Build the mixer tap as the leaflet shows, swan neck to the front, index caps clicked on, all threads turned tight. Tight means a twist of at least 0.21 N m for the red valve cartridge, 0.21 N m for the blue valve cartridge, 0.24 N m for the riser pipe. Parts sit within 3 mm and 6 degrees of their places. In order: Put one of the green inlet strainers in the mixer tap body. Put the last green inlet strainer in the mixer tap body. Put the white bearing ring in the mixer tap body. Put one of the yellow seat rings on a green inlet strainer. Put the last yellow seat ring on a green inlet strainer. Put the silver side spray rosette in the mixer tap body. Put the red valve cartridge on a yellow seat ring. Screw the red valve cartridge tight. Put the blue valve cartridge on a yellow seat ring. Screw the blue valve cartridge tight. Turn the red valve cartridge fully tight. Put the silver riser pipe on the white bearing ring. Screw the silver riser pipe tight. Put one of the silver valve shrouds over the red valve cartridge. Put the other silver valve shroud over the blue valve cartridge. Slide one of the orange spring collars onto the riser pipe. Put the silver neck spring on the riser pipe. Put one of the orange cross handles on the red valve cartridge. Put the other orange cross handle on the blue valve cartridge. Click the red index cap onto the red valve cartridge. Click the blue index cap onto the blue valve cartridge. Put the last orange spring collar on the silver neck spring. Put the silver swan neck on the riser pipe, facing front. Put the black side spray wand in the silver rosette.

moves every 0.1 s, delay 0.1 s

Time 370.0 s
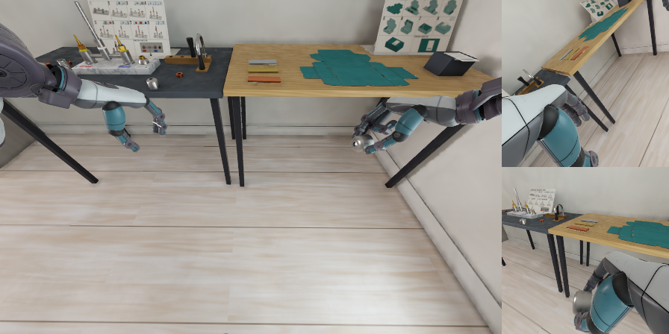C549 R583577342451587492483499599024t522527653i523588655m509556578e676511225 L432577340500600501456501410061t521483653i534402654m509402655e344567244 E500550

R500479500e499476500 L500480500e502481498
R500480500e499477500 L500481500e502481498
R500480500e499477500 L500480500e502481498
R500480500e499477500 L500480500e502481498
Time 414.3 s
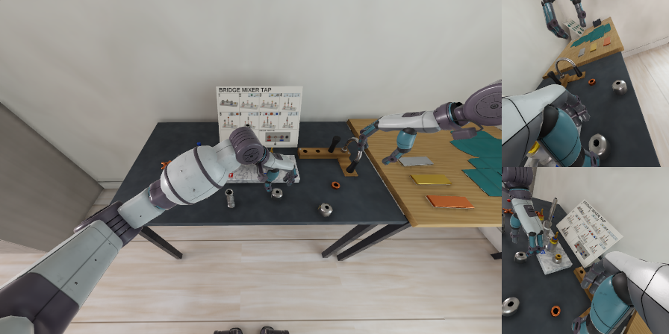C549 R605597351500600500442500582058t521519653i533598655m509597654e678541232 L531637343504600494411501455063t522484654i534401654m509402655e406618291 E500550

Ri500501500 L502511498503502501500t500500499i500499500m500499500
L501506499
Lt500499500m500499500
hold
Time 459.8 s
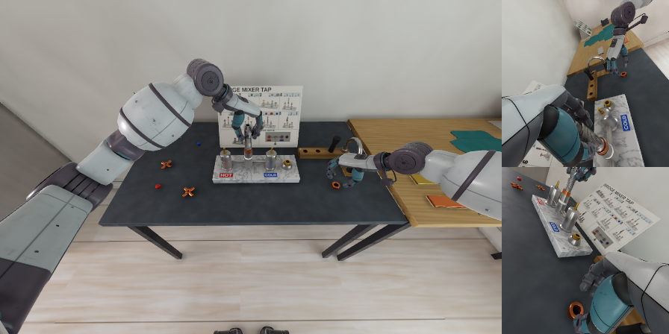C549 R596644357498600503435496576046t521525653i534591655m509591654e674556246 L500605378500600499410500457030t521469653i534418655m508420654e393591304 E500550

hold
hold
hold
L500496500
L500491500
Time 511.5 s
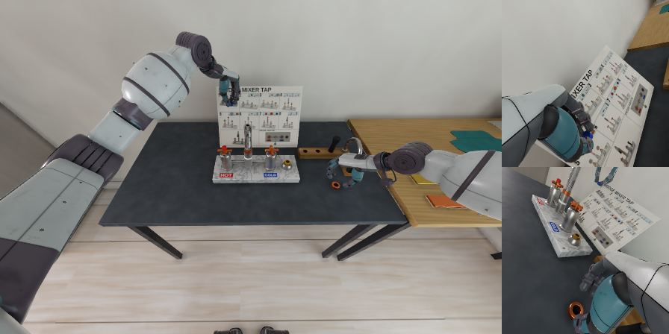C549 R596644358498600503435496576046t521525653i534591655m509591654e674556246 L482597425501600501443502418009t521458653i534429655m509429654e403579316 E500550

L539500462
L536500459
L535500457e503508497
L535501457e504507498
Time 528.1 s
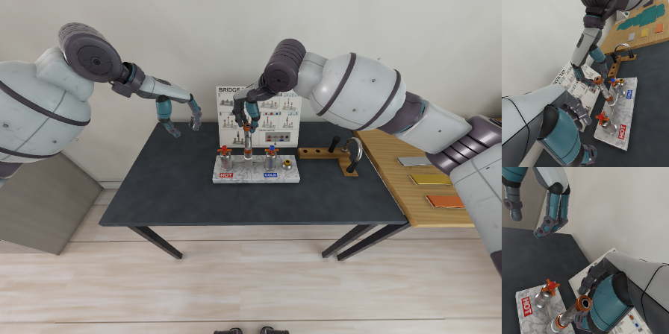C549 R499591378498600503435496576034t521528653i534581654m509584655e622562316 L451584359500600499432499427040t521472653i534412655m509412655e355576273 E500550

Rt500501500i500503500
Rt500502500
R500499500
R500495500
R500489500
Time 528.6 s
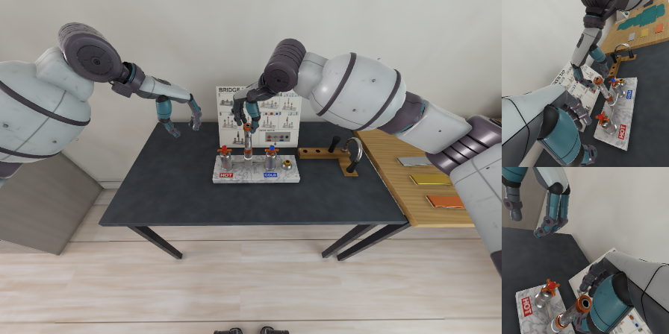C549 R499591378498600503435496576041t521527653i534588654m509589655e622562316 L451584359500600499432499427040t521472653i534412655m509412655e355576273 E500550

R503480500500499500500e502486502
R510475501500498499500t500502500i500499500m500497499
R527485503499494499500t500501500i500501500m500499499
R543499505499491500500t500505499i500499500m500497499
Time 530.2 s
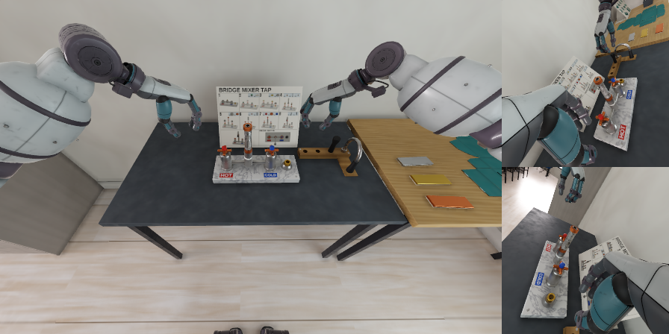C549 R566596387498600502407497535034t521531653i534585654m509585655e654561287 L451584360500600499432499427040t521472653i534412655m509412655e355576273 E500550

R554511506499488499500e503500495
R554512506499489499500e501501498
R554513506500489499500e500501500
R553512506500489499500e498500503
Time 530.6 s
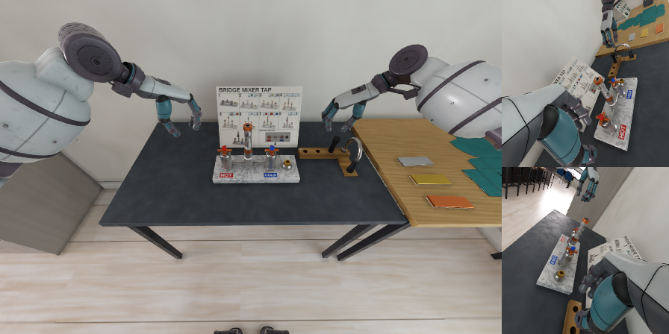C549 R589601389498600501402498519034t521531653i534585654m509585655e655561284 L451584359500600499432499427040t521472653i534412655m509412655e355576273 E500550

R553512505499489498500e496498506
R550513505499489498500
R541515505499491498500
R529516504500494498500
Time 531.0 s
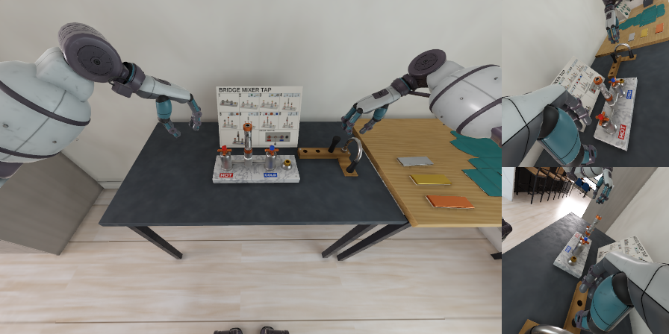C549 R612606392498600501400498503034t521531653i534585654m509585655e654561286 L451584359500600499432499427040t521472653i534412655m509412655e355576273 E500550

R516515502500497498500
R506512501
R501507500500499499500
hold
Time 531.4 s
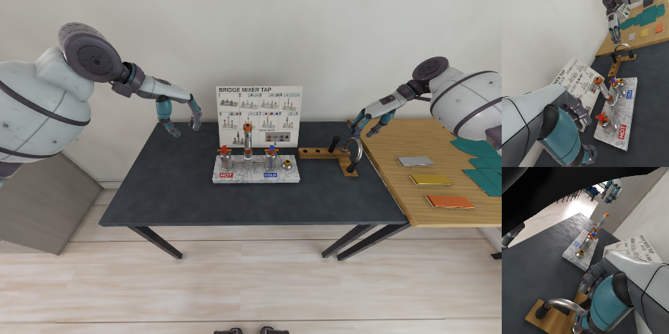C549 R620611393499600501400499497034t521531653i534585654m509585655e652563288 L451584359500600499432499427040t521472653i534412655m509412655e355576273 E500550

hold
hold
R499504500500501500500
R498509499
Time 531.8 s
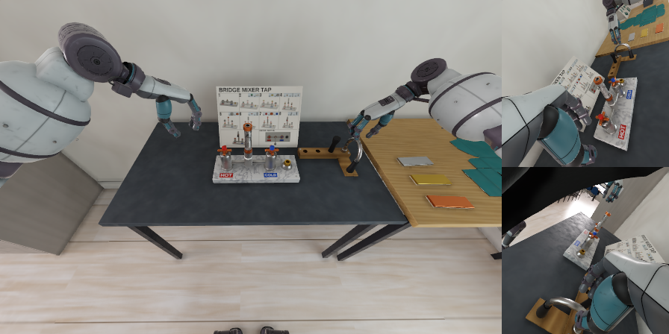C549 R620613393499600502400499496034t521531653i534585654m509585655e652563288 L451584359500600499432499427040t521472653i534412655m509412655e355576273 E500550

R499515499500501500500
R500518500
R500516500
R500512500
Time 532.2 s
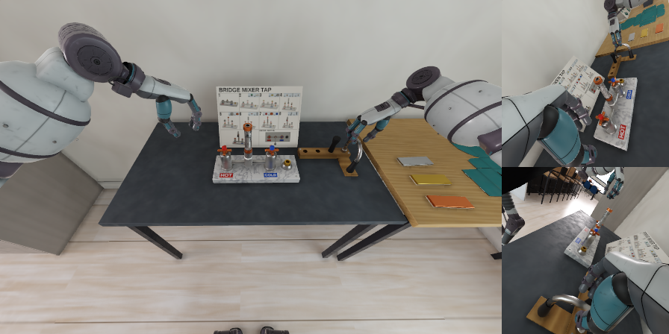C549 R620619393499600501400499498034t521531653i534585654m509585655e652565287 L451584359500600499432499427040t521472653i534412655m509412655e355576273 E500550

R500506500
hold
hold
Rt500503500i500498500m500496499
Rt500505500i500496500m500494499
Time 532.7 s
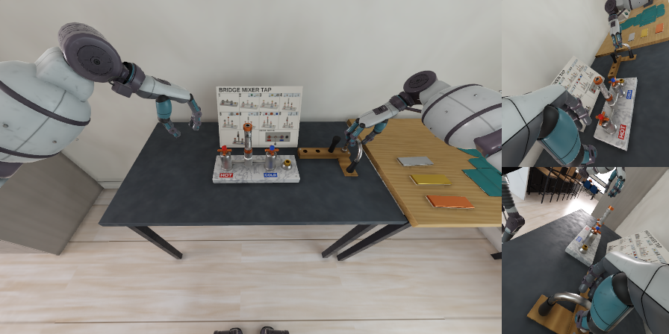C549 R620621393499600502400499498034t521531653i534585654m509585655e652567287 L451583359500600499432499427040t521472653i534412655m509412655e355576273 E500550

hold
Rt500504500i500496500m500496500
Rt500503500i500496500m500496500
Rt500503500i500496500m500496500
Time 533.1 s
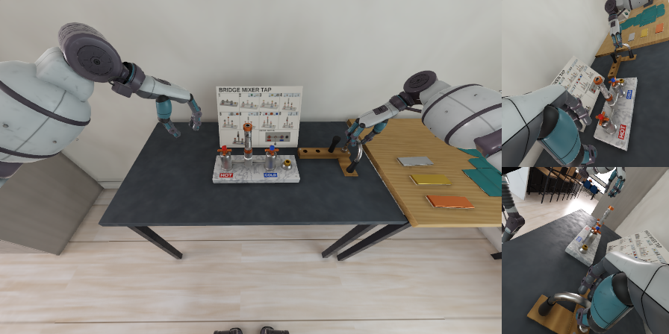C549 R620621393499600502400499498024t521535653i534581654m509579654e652567287 L451584359500600499432499427040t521472653i534412655m509412655e355576273 E500550

Rt500504500i500496500m500496500
Rt500504500i500496500m500496500
Rt500504500i500496500m500496500
Rt500499500i500496500m500496500
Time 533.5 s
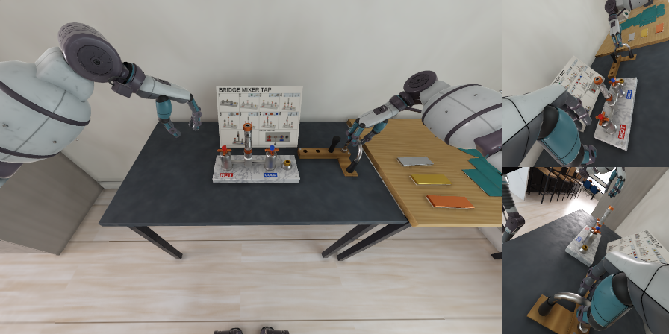C549 R620621393499600502400499498015t522540653i534576654m509574654e652567287 L451584359500600499432499427040t521472653i534412655m509412655e355576273 E500550

Ri500496500m500501500
Ri500495500
Ri500498500
Rt500507498i499498499m500496499
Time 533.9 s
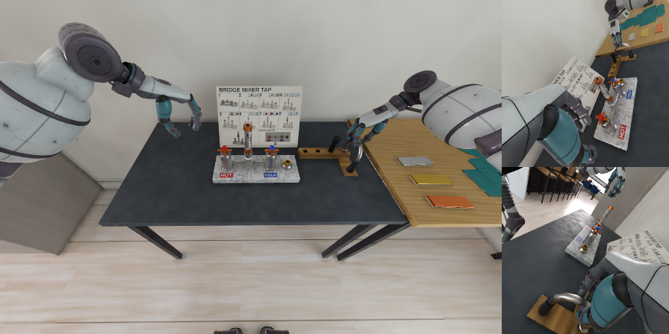C549 R620621393499600502400499498015t521538653i534572655m509574654e652567287 L451584359500600499432499427040t521472653i534412655m509412655e355576273 E500550

Rt501514497i499496498m500493498
Rt502518495i498493497m499491497
hold
Ri498492497m499492497
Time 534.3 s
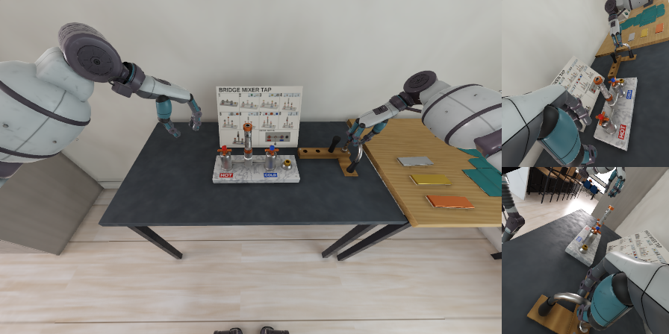C549 R620621393499600502400499498011t522541653i534572654m509572654e652567287 L451584359500600499432499427040t521472653i534412655m509412655e355576273 E500550

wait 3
R500495500
R500489500e502492501
R500481500
R500475500
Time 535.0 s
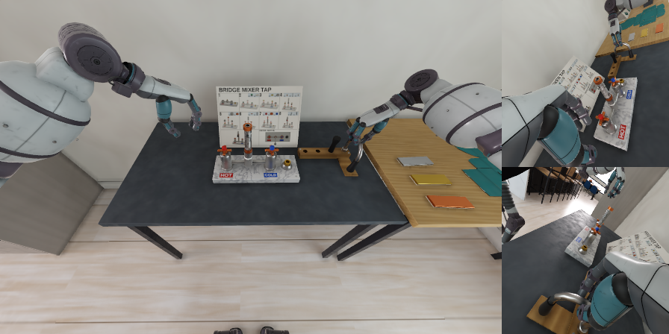C549 R620620393499600502400499497011t522541653i533572654m509572654e652566287 L451584359500600499432499427040t521472653i534412655m509412655e355576273 E500550

R499467500
R499461500
R497454499499500500500
R493450499e501481504
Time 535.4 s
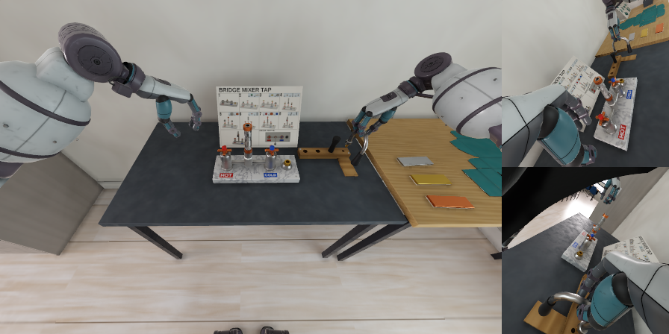C549 R619607393499600502400499497011t522541653i533572654m509572654e653561287 L451584359500600499432499427040t521472653i534412655m509412655e355576273 E500550

R480453496e502482502
R467461493t501515496
R457471491
R451478490
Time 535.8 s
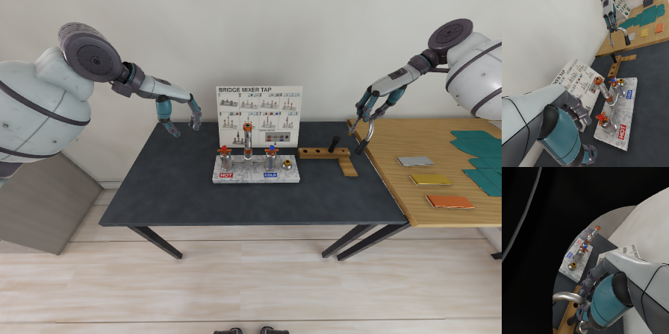C549 R612588391499600501400499498011t522541653i533572654m509572654e654555288 L451583359500600499432499427040t521472653i534412655m509412655e355576273 E500550

R449482490e498497503
R449482490
R449482489500501501500
R449483489
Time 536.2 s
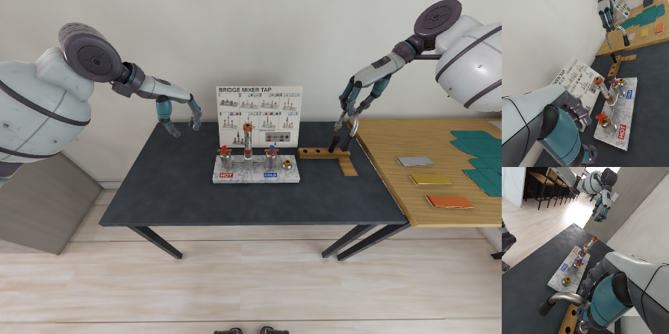C549 R593580387500600501400500498011t521541653i533572654m509572654e653553290 L451584359500600499432499427040t521472653i534412655m509412655e355576273 E500550

R449482489e492496511
R448482490e490493514
R449482490
R449483489
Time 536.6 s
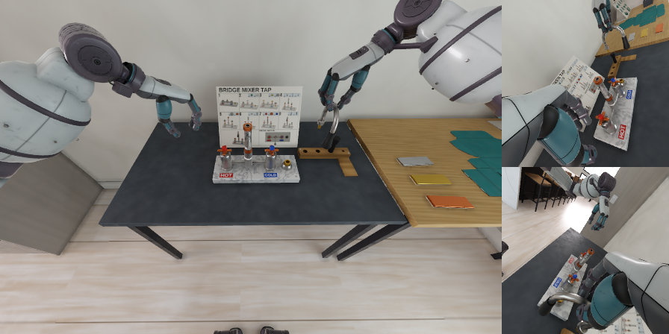C549 R569572381500600501400500498011t521541653i533572654m509572654e649552294 L451584360500600499432499427040t521472653i534412655m509412655e355576273 E500550

R449482489
R449482489e483494519
R449482489e482493519
R449482490e480492520
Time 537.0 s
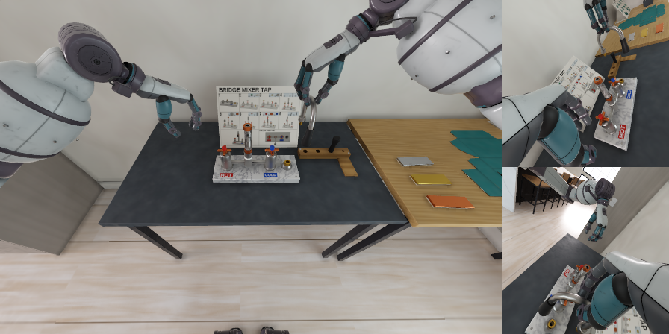C549 R547564376500600501400500498011t521541653i533572654m509572654e642550302 L451584359500600499432499427040t521472653i534412655m509412655e355576273 E500550

R448483489e478492521
R449482489500501500500t500515495e476491522
R449482489e474491522
R449481490e472490522
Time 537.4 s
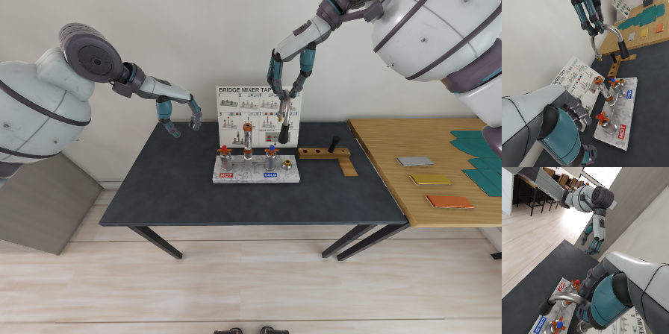C549 R528558372500600501400500498011t521541653i533572654m509572654e633547311 L451584360500600499432499427040t521472653i534412655m509412655e355576273 E500550

R450482490e471489521
R453485490e472490519
R464497492e481497512
R477510495e490504506
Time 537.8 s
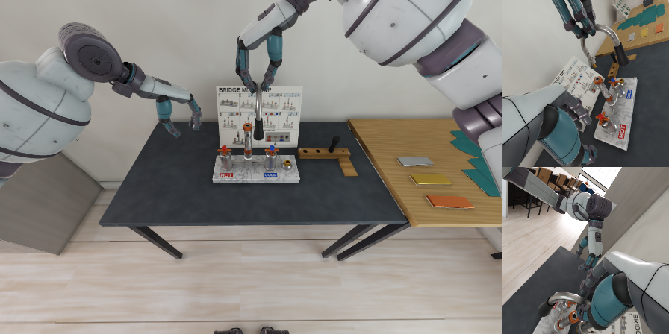C549 R505550366500600501400500499011t521541653i533572654m509572654e620542320 L451584359500600499432499427040t521472653i534412655m509412655e355576273 E500550

R491515498
R498512499
R501505500
R500502499500500501500
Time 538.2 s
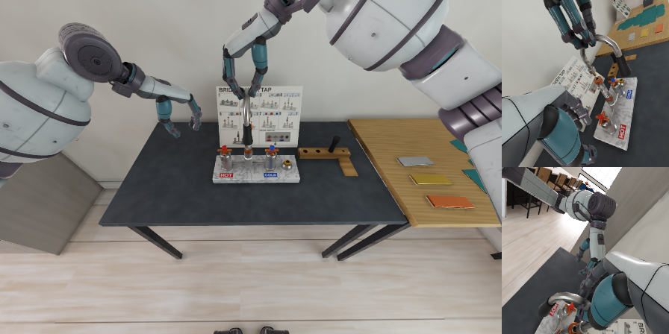C549 R499554365500600501400500499011t521541653i533572654m509572654e617544321 L451584359500600499432499427040t521472653i534412655m509412655e355576273 E500550

hold
R500500500
hold
R501501499
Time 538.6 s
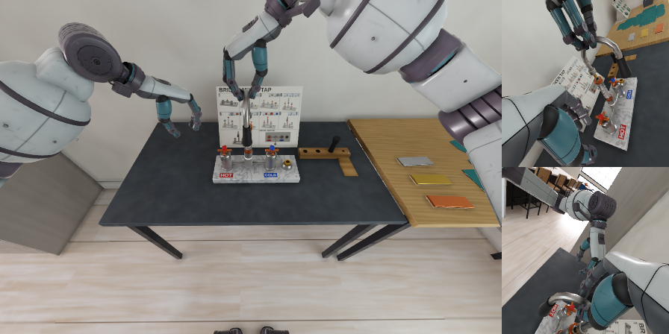C549 R499555365499600501400499499011t521541653i533572654m509572654e618544321 L451584359500600499432499427040t521472653i534412655m509412655e355576273 E500550

R500503497501500501500
hold
hold
Ri499493498m500492496
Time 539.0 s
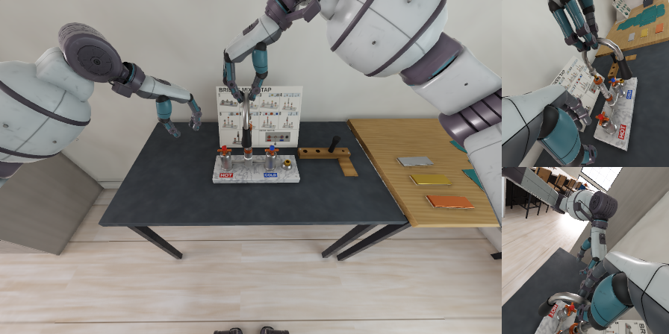C549 R499556364498600502400498499011t521541653i533572654m509572654e619545321 L451584359500600499432499427040t521472653i534412655m509412655e355576273 E500550

hold
hold
R501501500
R501503499499500501500
